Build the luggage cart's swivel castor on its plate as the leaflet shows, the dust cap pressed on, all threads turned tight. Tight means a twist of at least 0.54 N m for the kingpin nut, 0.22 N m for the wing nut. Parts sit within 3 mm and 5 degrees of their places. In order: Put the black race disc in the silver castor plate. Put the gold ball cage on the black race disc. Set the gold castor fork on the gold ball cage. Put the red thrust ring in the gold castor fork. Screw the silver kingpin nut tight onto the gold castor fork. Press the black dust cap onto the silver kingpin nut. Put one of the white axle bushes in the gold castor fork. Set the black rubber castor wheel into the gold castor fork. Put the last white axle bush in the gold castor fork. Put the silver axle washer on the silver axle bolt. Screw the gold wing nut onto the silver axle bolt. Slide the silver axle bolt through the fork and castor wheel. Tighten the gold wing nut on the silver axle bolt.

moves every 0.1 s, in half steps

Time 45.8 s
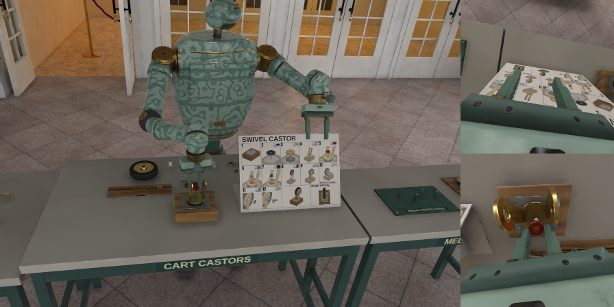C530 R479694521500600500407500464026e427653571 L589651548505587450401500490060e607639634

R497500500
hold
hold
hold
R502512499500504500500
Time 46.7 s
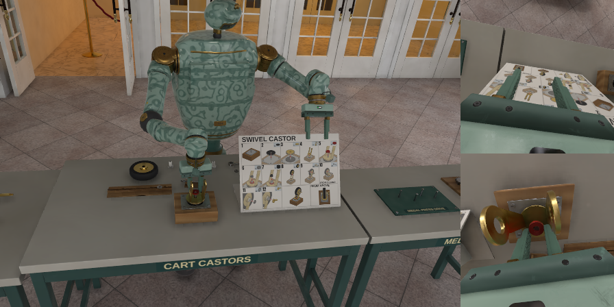C530 R479698521501600500405501469026e428655572 L589651548505587450401500490060e607639634

hold
hold
hold
R500496500500500500511
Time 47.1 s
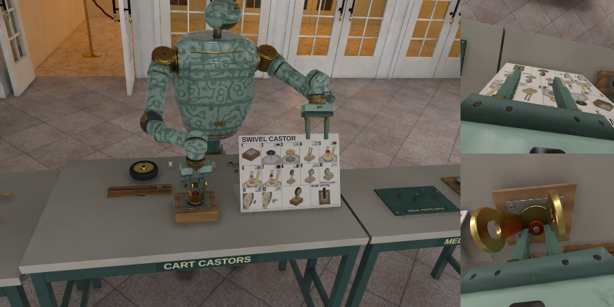C530 R479700521501600500405501468026e428655573 L589651548505587450401500490060e607639634

R500498500
hold
hold
R500494503
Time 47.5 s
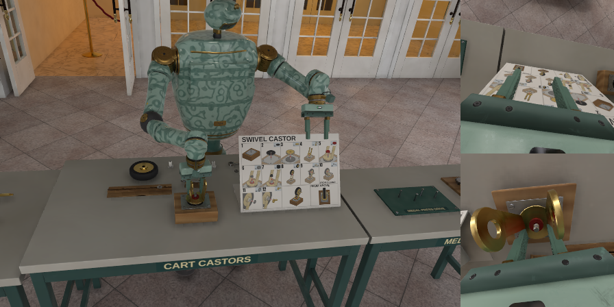C530 R479700521501600500405501468037e428655572 L589651548505587450401500490060e607639634

R497472507
R496450515
R498444526500502500500
R507454537503506498500
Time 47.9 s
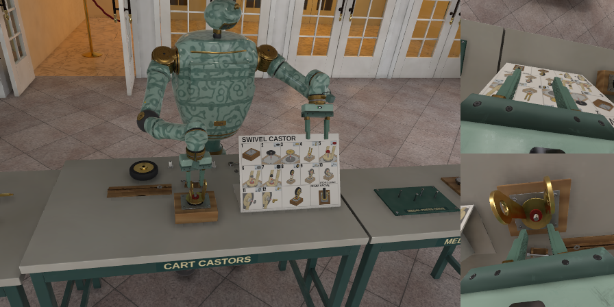C530 R479691524501600500405501469037e425653571 L589651548505587450401500490060e607639634

R525478563510516493500
R545504591514526488500
R553522607516532488500e492532523
R556528614517536490500
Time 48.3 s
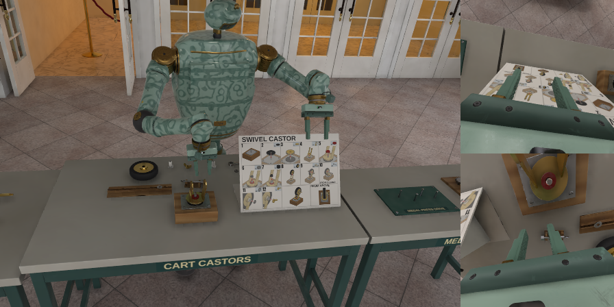C530 R487690541509599507401510486037e421656573 L589651548505587450401500490060e607639634

R553532620514540495500
R547534619510544500500
R552534615506546505500e520532525
R560530609503546510500e543526519
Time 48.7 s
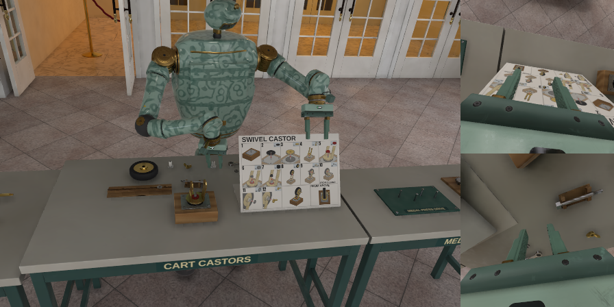C530 R496697564513599511402512515037e422663579 L589651548505587450401500490060e607639634

R569526601496542515500e566516510
R575524592492540516500e585508506
R575522582489538515500e595502509
R567520570490532514500e591500514
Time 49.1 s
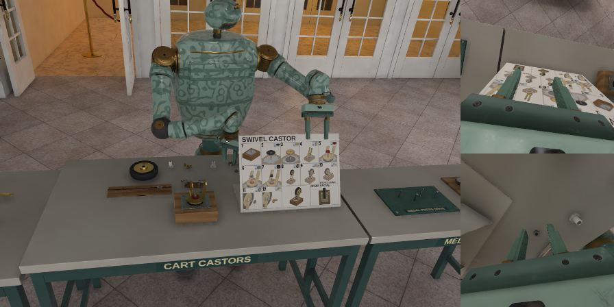C530 R513703587504600503412502548037e440665581 L589651548505587450401500490060e607639634

R543526548494522509500
R520530525495510503500
R506520508498504501500
hold
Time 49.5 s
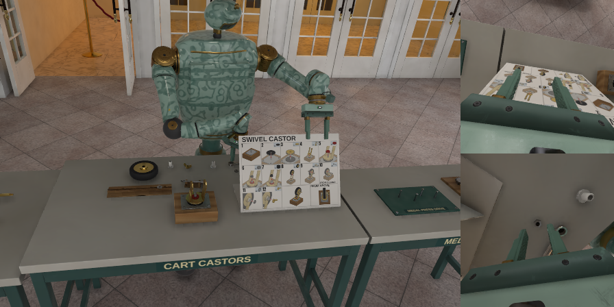C530 R520709594499600500418500557037e448666585 L589651548505587450401500490060e607639634

hold
hold
R501514504499498498495
R503530508
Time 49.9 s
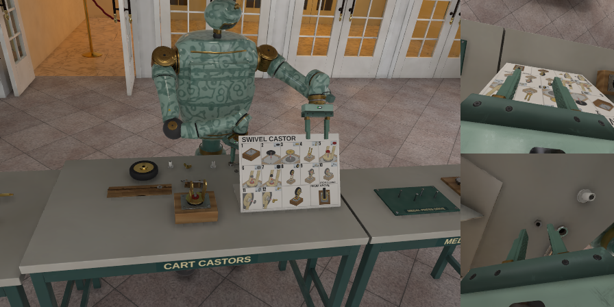C530 R520710594500600500418500557032e448667586 L589651548505587450401500490060e607639634

R504538509
R503540508502500499500
R501536504
R500530503
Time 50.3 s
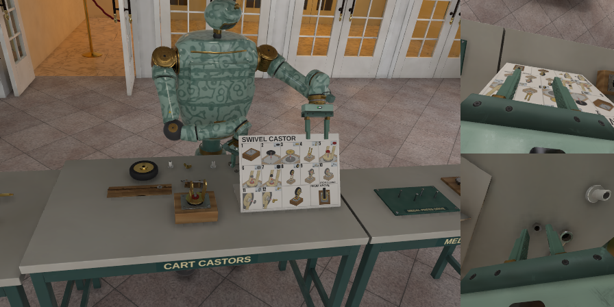C530 R521718596500600500417500556032e448671590 L589651548505587450401500490060e607639634

R498518501
R500508500499500498468
R500502500
hold
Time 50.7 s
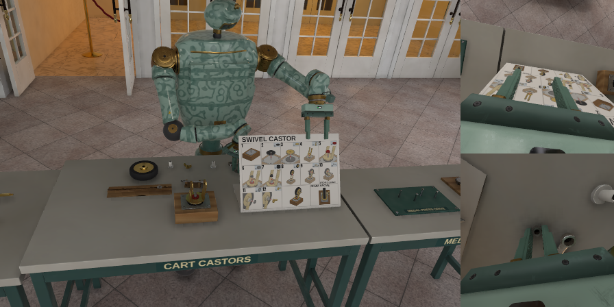C530 R521721596501600500417501556016e447672591 L589651548505587450401500490060e607639634

hold
hold
hold
R500470500
R499442498500502500500
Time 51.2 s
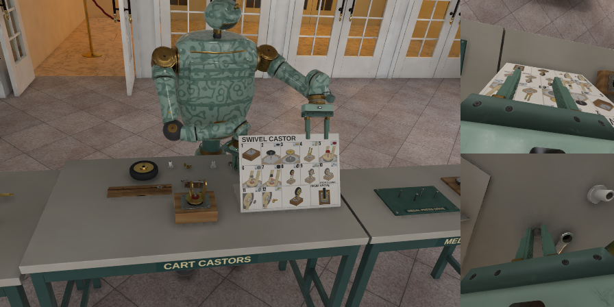C530 R521717596502600500418501557016e447671590 L589651548505587450401500490060e607639634

R488436486500516500500e494480475
R474444470500532500500
R457448452499552498500
R445450439498568497500
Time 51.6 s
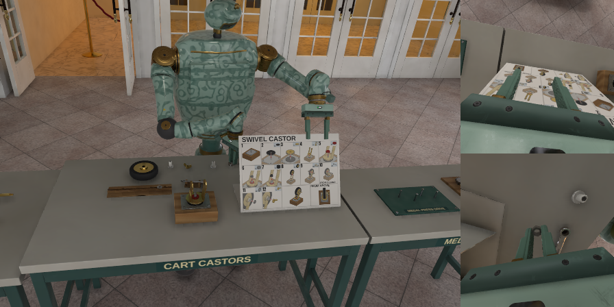C530 R515706589503600499433502574016e442666583 L589651548505587450401500490060e607639634

R440456429499574496500e435470463
R443462423502576496500e438472471
R451472417500578497500e447470474
R458478412502578499500e458470478
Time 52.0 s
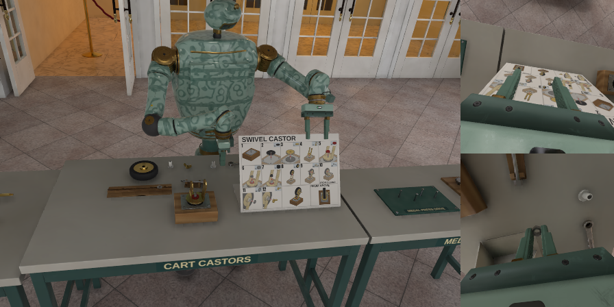C530 R502697570505600498492502600016e429659575 L589651548505587450401500490060e607639634

R460482408502576499500e466474483
R461486407502576499500e472474485
R457484411501576502500e476470483
R451478417502576503500e473468482
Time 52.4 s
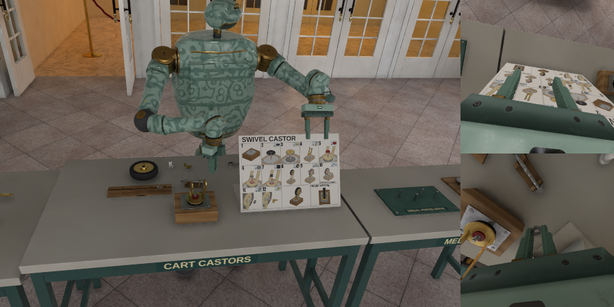C530 R493694550504600498548499588016e422653571 L589651548505587450401500490060e607639634

R445470426502576503500e470464482
R440468432502574503500e467460484
R438470433501572504500e471460486
R443476433501568504500e481466487
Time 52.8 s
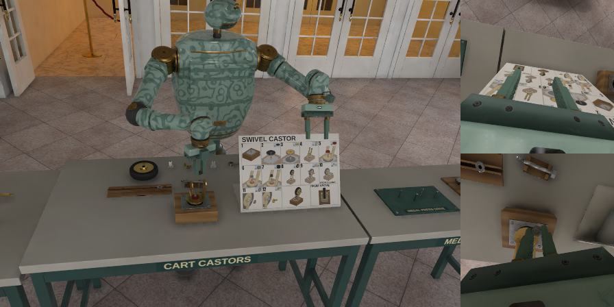C530 R480687534501600499588499548016e416644568 L589651548505587450401500490060e607639634

R466496431501548504500e507484490
R492520433500526503500
R511534439498510501500
R516536447
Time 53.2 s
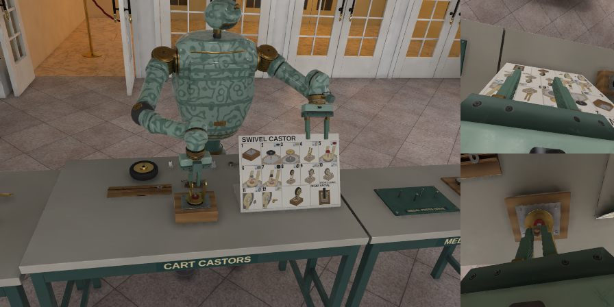C530 R479692520500600501595500531016e422643566 L589651548505587450401500490060e607639634

R511522468
hold
R501500502
hold
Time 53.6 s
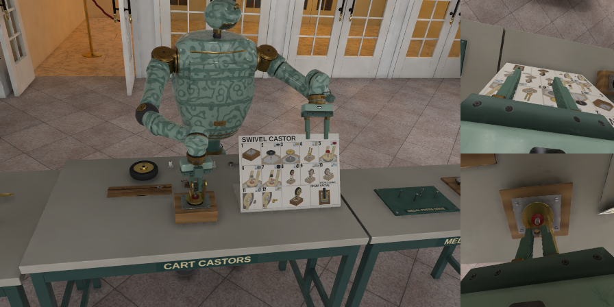C530 R480694517500600500595500531016e426643566 L589651548505587450401500490060e607639634

hold
hold
R500512507502500499500
R500522514
R500522510
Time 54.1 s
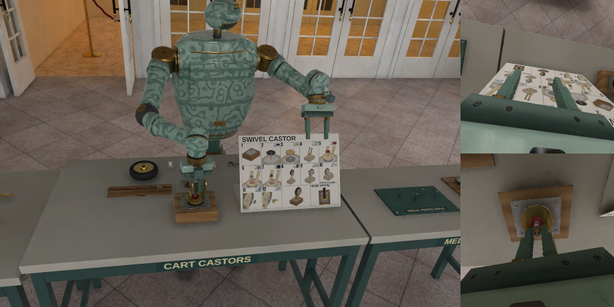C530 R480696518500600500595499531016e425645567 L589651548505587450401500490060e607639634

R499520506
R501518502
R500520500
hold
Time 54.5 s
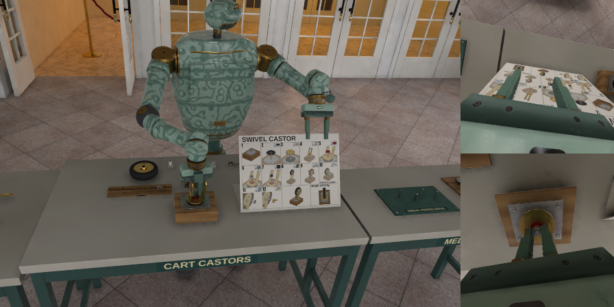C530 R480700519500600501595499531016e426647567 L589651548505587450401500490060e607639634

hold
L500500500
hold
R501504502500508500500
R501504502498544501500
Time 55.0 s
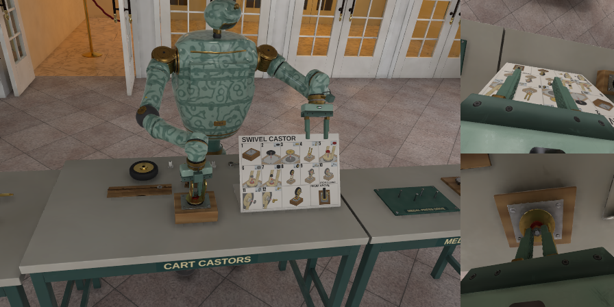C530 R480700519501600500596499529016e426647568 L588651548505587450401500490060e607639634

R501504502500584503500
R500504503500602503500
R500504503498606501500
R501504504500606503500
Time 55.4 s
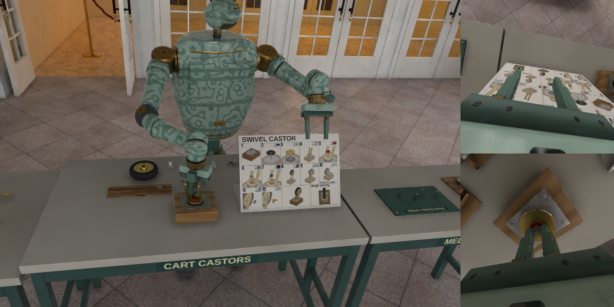C530 R480700519501600500592499461016e425646567 L589651548505587450401500490060e607639634

R502504503500606503500
R502504503500606503500
R502504503500598503510
R502504503498556501506
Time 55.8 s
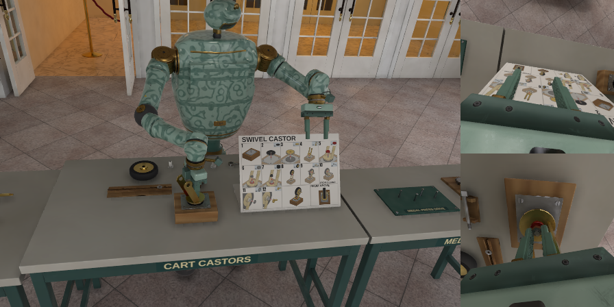C530 R480701519500600501539501408020e424645567 L588651548505587450401500490060e607639634

R504502502500504500500
R501502502502448499500
R502502499500408497500
R502502499502390496500
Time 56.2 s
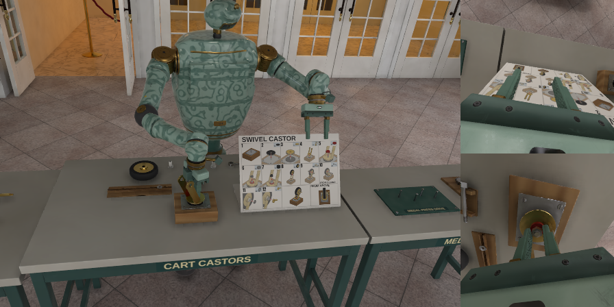C530 R480701519500600500556500417021e425646567 L589651548505587450401500490060e607639634

R502502499503386498500
R502502499503388498500
R502502499503388498500
R502502499502386499500
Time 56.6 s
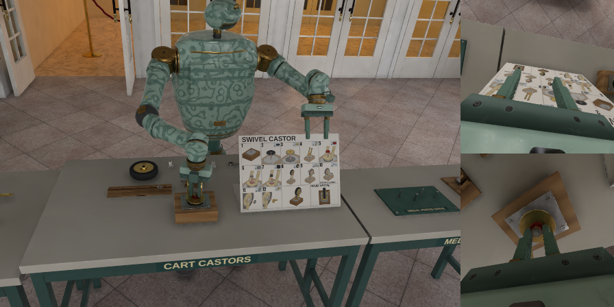C530 R480701519500600500599500487021e425646567 L589651548505587450401500490060e607639634

R503502500500386497500
R503502500503386498500
R503500500503388498500
R504500502502388499500
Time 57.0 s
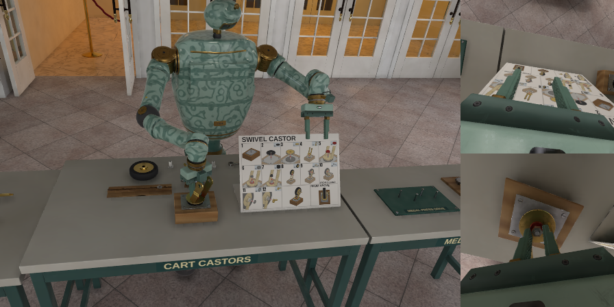C530 R480701519500600501567499574021e426647568 L589651548505587450401500490060e607639634

R504500502500388497500
R504500502502386496500
R503500500502386499500
R503500500502388499500
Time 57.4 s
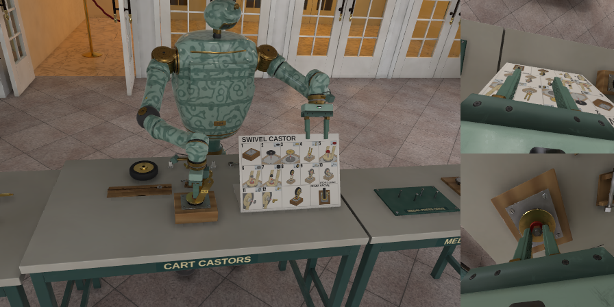C530 R481701519500600500488500599021e426648568 L588651548505587450401500490060e607639634

R501500502502388499500
R501500502502388496500
R501500502502388496500
R501500502502388499500
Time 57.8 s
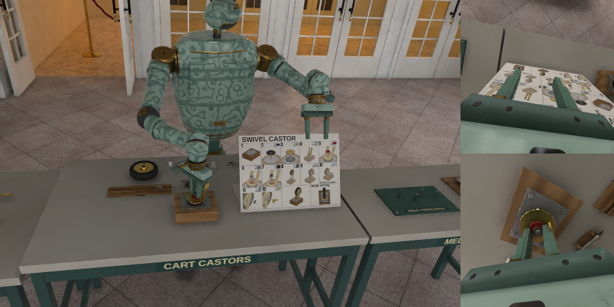C530 R481701519500600500418500557021e426648568 L588651548505587450401500490060e607639634

R501498502502388499500
R501498502503388498500
R501498502502388496500
R501498502502388496500
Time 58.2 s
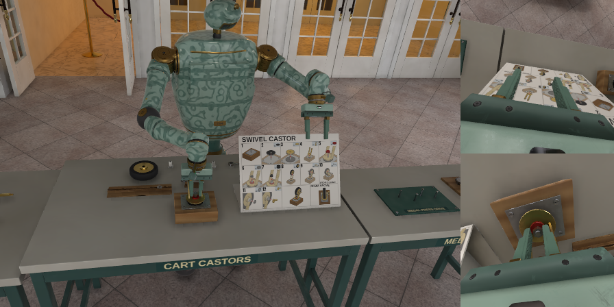C530 R480701520500600500403500475021e426649569 L588651548505587450401500490060e607639634

R501498502502396499500
R501500502502434499500
hold
R503498500
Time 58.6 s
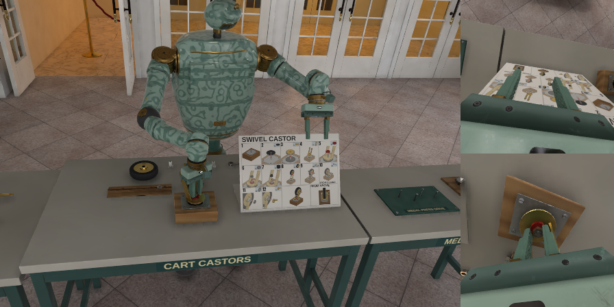C530 R480701520500600500427500431021e426649569 L589651548505587450401500490060e607639634

hold
R503498500500500497490
R503498500500494497490
R503498500500498500490
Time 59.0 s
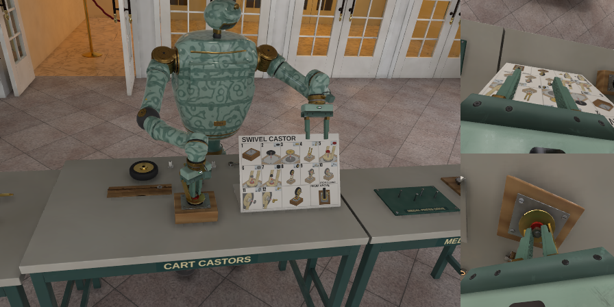C530 R480701519500600500429500429016e426649569 L588651547505587450401500490060e607639634

R504498502500540500492
R505498504498588501492
R507498503498612501492
R507498503498618501500
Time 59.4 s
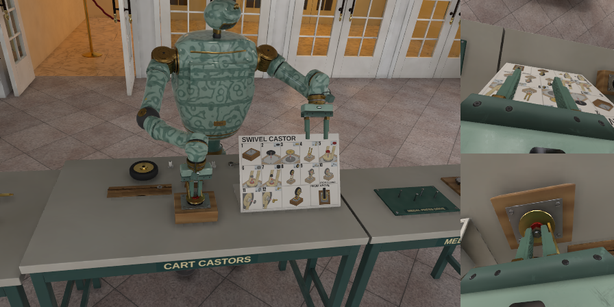C530 R480701519500600501401500486016e426649569 L588651547505587450401500490060e607639634

R507498503498618501500
R507498500498616501500
R507498500498616504500
R507498500498618504500
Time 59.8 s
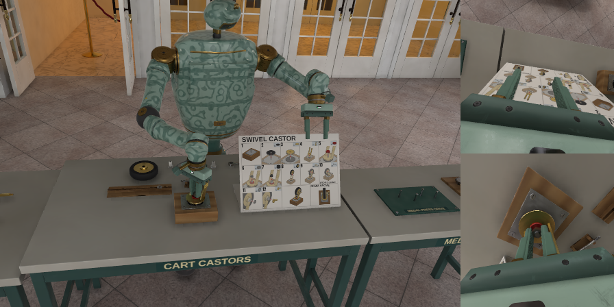C530 R480701519500600500425499567016e426648568 L588651548505587450401500490060e607639634

R506498498497618502500
R506498498498618501500
R506498498498618501500
R505498497497616502500
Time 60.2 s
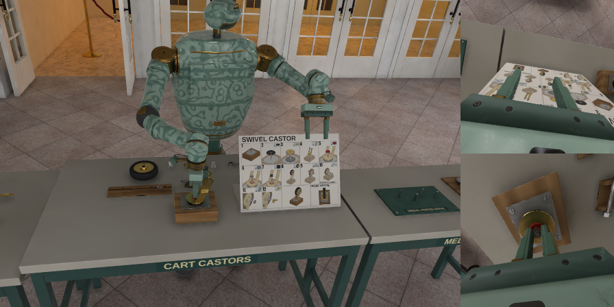C530 R480701519500600501504499600016e426647568 L588651548505587450401500490060e607639634

R505498497497616502500e506502501
R503498498498618501500
R503498498497618502500
R502498496497616502500
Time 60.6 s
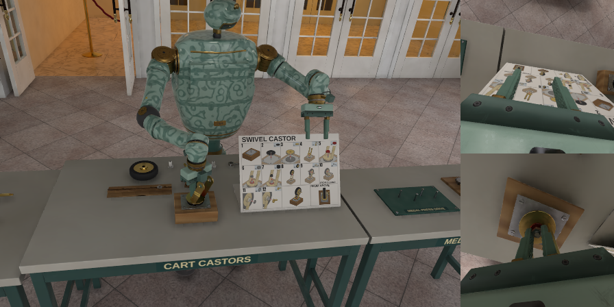C530 R480701519500600501579500562016e426647568 L588651548505587450401500490060e607639634

R502498496497616502500
R500498497497618502500
R502498499497618502500
R502498499497618502500
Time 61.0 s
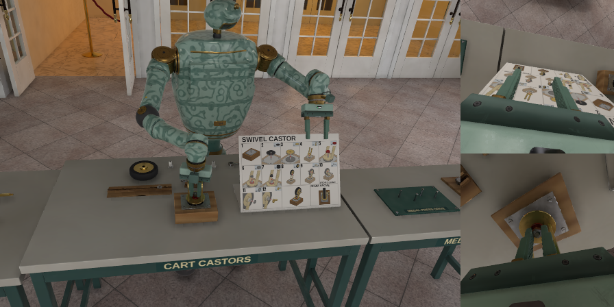C530 R480702519500600501598500480016e426647568 L589651548505587450401500490060e607639634

R500498500497618502500
R500498500498618504500
R501498502498618504500
R501498502497608502510
